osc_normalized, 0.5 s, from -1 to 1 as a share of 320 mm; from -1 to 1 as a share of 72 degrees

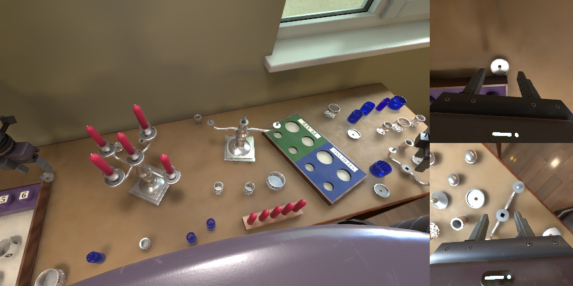R 275 -757 849, -17 -19 -97, -74 67 0, 50. L 547 480 848, 0 0 -100, -15 -99 0, 63. Base. Camera 124 -18 1440, 54 -13 -83, -23 -97 0

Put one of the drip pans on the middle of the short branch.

[-0.004, 0.002, -0.124, 0.002, 0.007, -0.008, 0.09, 0.000, 0.000, 0.000, 0.000, 0.000, 0.000, -0.14, 0.000, 0.000, 0.000]
